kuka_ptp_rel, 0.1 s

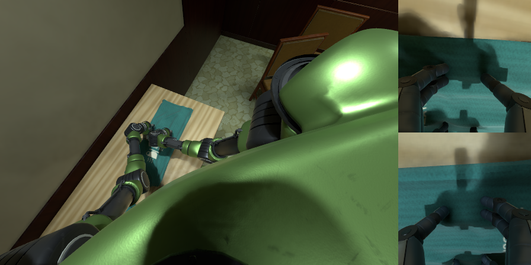R joints -39 12 62 -41 -79 -79, 464 3 27, 0 0 -100, -62 78 0, 50, tips 0 -34 145, 12 33 146, -12 33 146. L joints -9 16 57 36 -47 119, 577 93 26, -1 0 -100, 62 -78 0, 50, tips 0 34 145, 12 -33 146, -12 -33 146. Torso joints 795. Base. Camera 82 -29 975, 31 -19 -93, -52 -85 0

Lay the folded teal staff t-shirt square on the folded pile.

R: PTP_REL {A1 -0.02, A2 0.01, A3 -0.15, A4 -0.02, A5 0.09, A6 0.11}
R: GRIP(50.5)
L: PTP_REL {A1 -0.05, A2 0.10, A3 -0.47, A4 0.19, A5 0.33, A6 -0.26}
L: GRIP(50.5)
